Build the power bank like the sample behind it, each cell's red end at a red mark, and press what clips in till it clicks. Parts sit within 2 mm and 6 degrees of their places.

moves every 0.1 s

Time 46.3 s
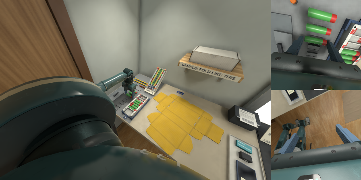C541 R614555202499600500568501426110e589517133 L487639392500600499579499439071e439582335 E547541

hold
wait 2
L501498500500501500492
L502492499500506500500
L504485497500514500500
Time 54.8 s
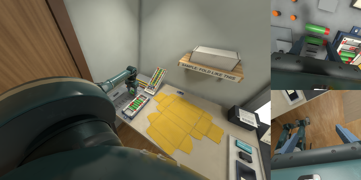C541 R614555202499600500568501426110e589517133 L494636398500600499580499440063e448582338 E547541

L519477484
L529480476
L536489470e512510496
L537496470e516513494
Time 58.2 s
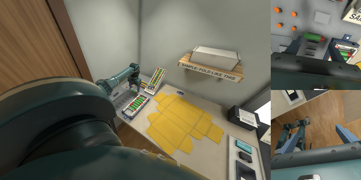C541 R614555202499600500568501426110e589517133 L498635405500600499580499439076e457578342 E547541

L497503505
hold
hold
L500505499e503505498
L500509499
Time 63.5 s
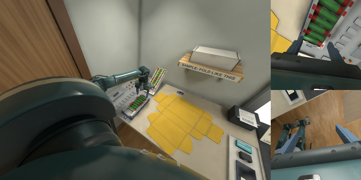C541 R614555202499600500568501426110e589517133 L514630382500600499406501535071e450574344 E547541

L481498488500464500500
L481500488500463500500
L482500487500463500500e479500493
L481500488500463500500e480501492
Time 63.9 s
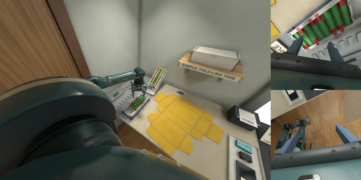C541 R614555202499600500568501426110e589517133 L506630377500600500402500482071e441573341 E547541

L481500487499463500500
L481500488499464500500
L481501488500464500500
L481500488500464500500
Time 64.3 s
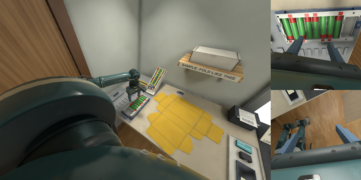C541 R614555202499600500568501426110e589517133 L497630372500600500424500435071e432571338 E547541

L482500487500463500500
L483500489499467500500
L486500491499472500500
L491500494500481500500
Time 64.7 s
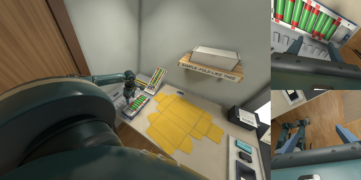C541 R614555202499600500568501426110e589517133 L491630368500600499460499408071e424566336 E547541

L496500497
L499500499
hold
hold
B501502497
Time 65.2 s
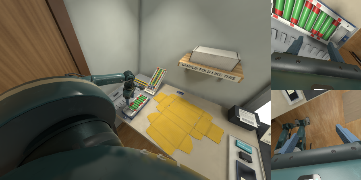C541 R614555202499600500568501427110e589517133 L490630367500600499464500407071e423565335 E547541

B506508486
B513515472
B520523458
B525528449
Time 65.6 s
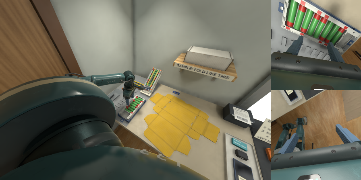C541 R614556202499600501568501426110e589517133 L490630367500600500463500407071e423565336 E547541

B527530443
B526529445
B523527450
B518521461
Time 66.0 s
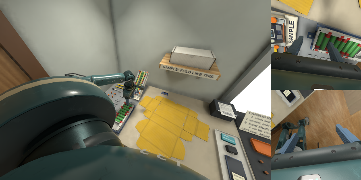C541 R614555202499600500568501426110e589517133 L490630367500600499463499407071e423565335 E547541

B512514473
hold
hold
hold
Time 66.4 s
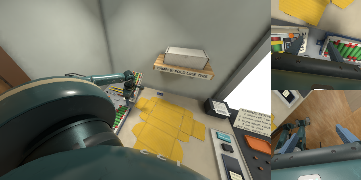C541 R614555202499600500568501427110e589517133 L490630367500600499463499407071e423565335 E547541

hold
hold
hold
hold
hold
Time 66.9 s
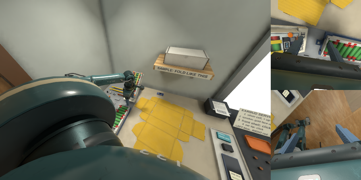C541 R614555202499600500568501426110e589517133 L490630367500600499463500407071e423565336 E547541

Le501511496
L501500500e503524490
Le506532487
Le508533485
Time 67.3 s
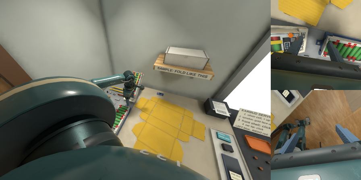C541 R614555202499600500568501426110e589517133 L491630367500600499464499407071e424573332 E547541

Le511534484
L500500501e514533483
Le517533483
Le519532483
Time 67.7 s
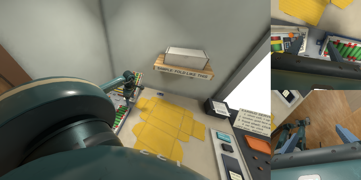C541 R614556202499600500568501426110e589518133 L490630367501600499464499407071e430588325 E547541

L500500500e521530483
Le520524485
hold
hold
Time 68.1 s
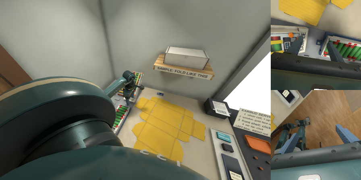C541 R614555202499600500568501426110e589517133 L490630367501600499463499407071e437597320 E547541

hold
L488501506500500500460e487491503
L476502512500500500460e473479506
L465503519500500500460e463468509
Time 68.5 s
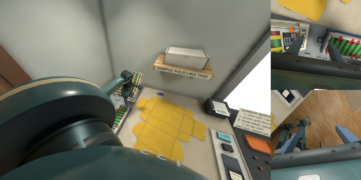C541 R614556202499600500568501426110e589517133 L485631370500600499463499407071e432593321 E547541

L459503523e465467507
L456502525e474476502
L458502527e485485500
L465503534501500501460e496488507
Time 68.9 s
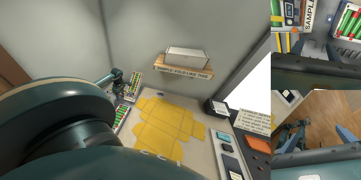C541 R614555202499600500568501426110e589517133 L468632380501600499464499407057e421582323 E547541

L475503542501500501462e508489517
L489505547e523493524
L499508548e535497528
L504511541
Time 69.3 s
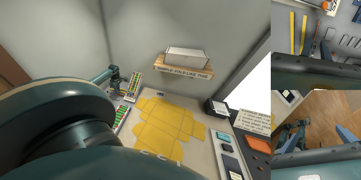C541 R614555202499600500568501426110e589518133 L462634396500600499464499407026e429579332 E547541

L504512531
L503507518
hold
hold
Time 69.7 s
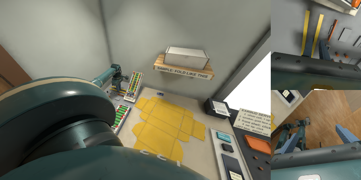C541 R614555202499600500568501427110e589517133 L463637407500600499463499407019e437578337 E547541

hold
L502505500
L503511500
L502512500
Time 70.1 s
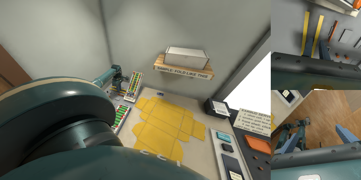C541 R614555202499600500568501426110e589517133 L463640407500600500463500407019e438579337 E547541

L501509500500500500481
hold
hold
hold
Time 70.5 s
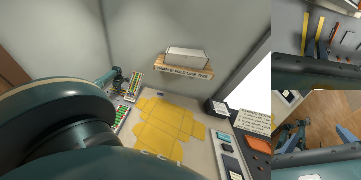C541 R614555202499600500568501426110e589517133 L464642407500600500463500407009e439580337 E547541

L500499500
L500493500
L499486498500498499500
L497479487500489499500
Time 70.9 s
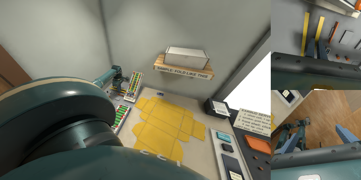C541 R614555202499600500568501426110e589517133 L464639407500600500464500407009e437579336 E547541

L493476473500479500500e470501483
L491481459499472500500e465506474
L490489452499468500500e466511468
L494496449499467500500e473517464
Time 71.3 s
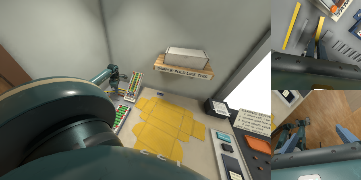C541 R614556202499600500568501427110e589518133 L460631392500600500500500400009e424581326 E547541

L499500448499466500500e477515465
L508501449499466500500e478505471
L517501450499466500500e483502477
L523502452499466499500e487500483
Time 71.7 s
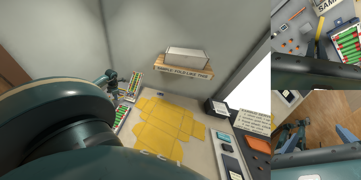C541 R614555202499600500568501426110e589518133 L463631371500600500547500412009e415585314 E547541

L525503452499466499500e490499488
L526503453499466500500e493499491
L525504455500466500500e497502492
L521506462500471499500e498501495
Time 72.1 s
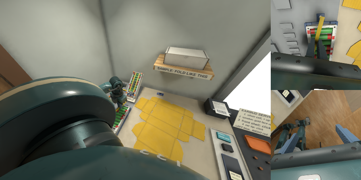C541 R614556202499600500568501426110e589518133 L473632352499600500583501444009e412585310 E547541

L516508470499478499500e500503496
L509506483499487499500e501503498
Le501502499
L501500500500499500500
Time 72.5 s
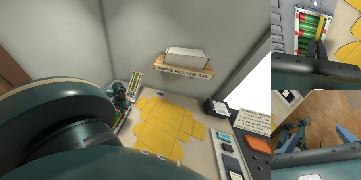C541 R614555202499600500568501427110e589518133 L478634343500600500593500463009e412585309 E547541

hold
hold
L498504501
L497507501
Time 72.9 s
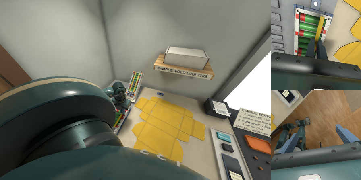C541 R614555202499600500568501426110e589517133 L478634344500600500593500463009e412585309 E547541

L498507501500499500500
L499505500
L500508500
L500511499
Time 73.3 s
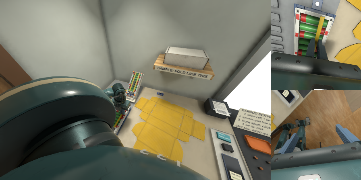C541 R614555202499600500568501426110e589518133 L477636344500600500593500464009e412586308 E547541

L500513499
L499514499
hold
L499513499
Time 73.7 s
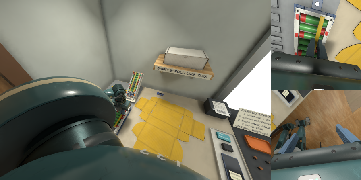C541 R614556202499600501568501426110e589518134 L477637345500600501593500464009e412586308 E547541

L499507500
L500501500
L500500500
hold
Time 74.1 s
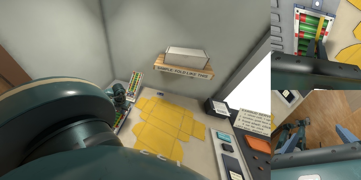C541 R614555202499600500568501427110e589517133 L477636344500600500593500464009e412586308 E547541

hold
hold
L500500500499500501500
L500500500499500501510
L500500500499500500508
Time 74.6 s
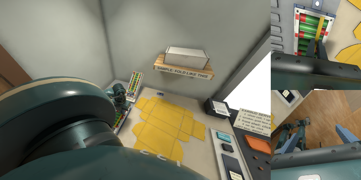C541 R614555202499600500568501426110e589517133 L477637344499600500593500464013e412586308 E547541

hold
hold
L501498500500501500500
L500491504500504500500
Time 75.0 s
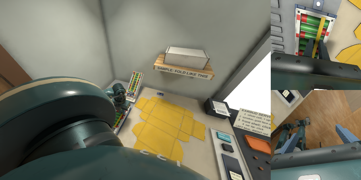C541 R614555202499600500568501426110e589517133 L477636344499600499593501463016e412586308 E547541

L497484511500509499503
L489488526500518500500
L483496540500526500500
L480501548500531500500
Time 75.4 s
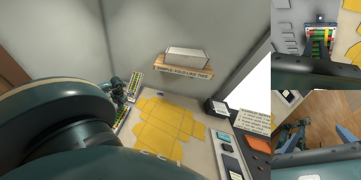C541 R614555202499600500568501426110e589517133 L472632357500600499579500438019e410579314 E547541

L480501549500532500500e501481519
L481501549500531500500
L482501548500531500500
L486501550501532500500
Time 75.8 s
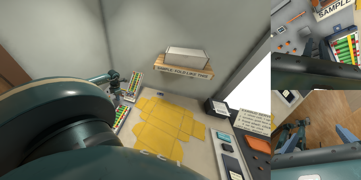C541 R614555202499600500568501427110e589518133 L464633377500600499543499410019e412571323 E547541

L490500551501532500500e519490524
L497500550501530500500e527501523
L502500546501528500500e534512522
L506504546500528500500e542515522
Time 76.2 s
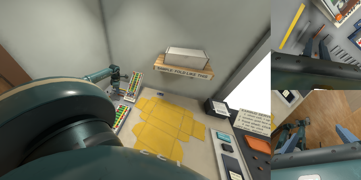C541 R614556202499600500568501427110e589518133 L463633398501600499502499400019e422570333 E547541

L509508547500529500500e550512524
L509511543501527500500
L508512535501523501500
L506509522501516501500
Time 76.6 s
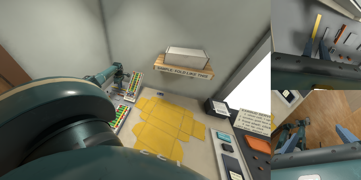C541 R614555202499600500568501426110e589518133 L466637414500600499467499406019e443572342 E547541

L504505509
L502502502500502500500
hold
hold
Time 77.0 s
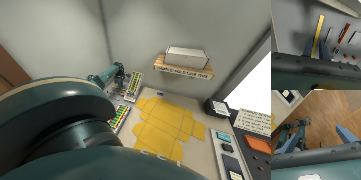C541 R614555202499600500568501426110e589518133 L467638415500600499463499407019e447572344 E547541

hold
hold
L500501499
hold
L500500499
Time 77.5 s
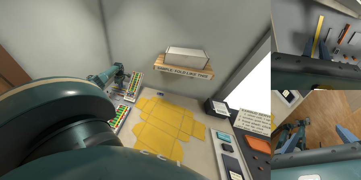C541 R614555202499600500568501426110e589518133 L467638415500600499463499407019e447572344 E547541

hold
hold
hold
hold
Le505506498
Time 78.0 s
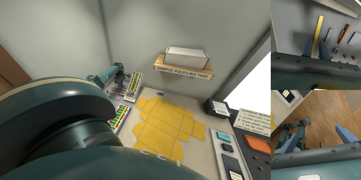C541 R614555202499600500568501426110e589518133 L467638415500600499463499407019e447572344 E547541

L500500501e508509497
Le510510496
hold
Le507507497
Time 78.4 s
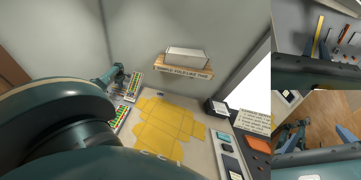C541 R614555202499600500568501426110e589518133 L467638415500600499463499407019e450576343 E547541

hold
hold
hold
L500504500
L500508500501500501500
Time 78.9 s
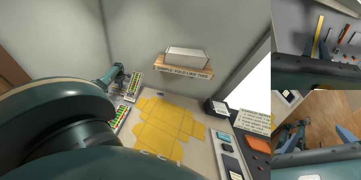C541 R614555202499600500568501427110e589518133 L467639415500600499463499407019e451577342 E547541

L500509500
L500507500500500500481
hold
hold
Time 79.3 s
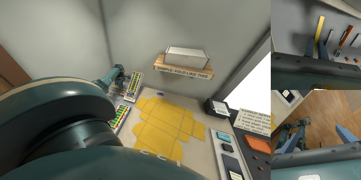C541 R614555202499600500568501426110e589518133 L467642415500600499463500407013e452577342 E547541

hold
L500499500
L500493500
L499486498500499500500
